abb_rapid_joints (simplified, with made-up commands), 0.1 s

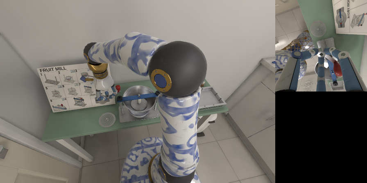R joints -12 14 21 102 -5 65 82, 422 215 1053, 0 1 -100, 69 -72 0, 15, tips 0 -16 145, 14 9 146, -12 7 146. Torso joints 528. Base. Head -11 50. Camera 16 137 1548, 63 -12 -77, -19 -98 0
MoveAbsJ [-12.3,13.9,21.4,102.1,-5.4,64.8,81.5], v10, fine, tool0;
g_MoveTo 15.3;
Set_thumb [0.0,-16.0,144.8];
Set_index [13.9,9.1,145.8];
Set_middle [-12.3,7.5,145.8];
Set_torso [528.4];
Set_base [0.0,0.0,0.0];
Set_head [-10.9,50.0];

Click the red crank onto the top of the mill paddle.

MoveAbsJ [-8.6,9.6,17.3,104.2,-3.3,66.7,87.4], v300, fine, tool0;
g_MoveTo 32.4;
Set_thumb [0.0,13.8,123.9];
Set_index [-24.8,-14.4,108.5];
Set_middle [25.7,-14.7,108.8];
Set_base [0.0,0.1,0.0];
